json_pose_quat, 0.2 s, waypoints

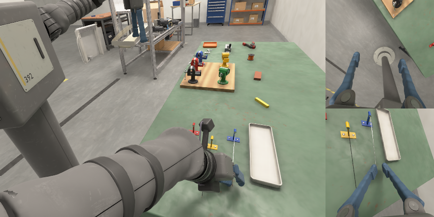R 627 -275 31, 63 24 -74, 75 -41 51, 16. L 407 330 281, 0 0 -100, 28 -96 0, 124. Camera 446 -538 449, 4 83 -55, 99 -9 -7
{"right": {"position": [0.627, -0.275, 0.031], "rotation": [0.091, 0.764, 0.534, 0.351], "gripper": 0.016}, "left": {"position": [0.407, 0.330, 0.281], "rotation": [0.002, 0.990, 0.143, 0.001], "gripper": 0.124}}

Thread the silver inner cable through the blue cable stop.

{"right": {"position": [0.618, -0.278, 0.041], "gripper": 0.056}}
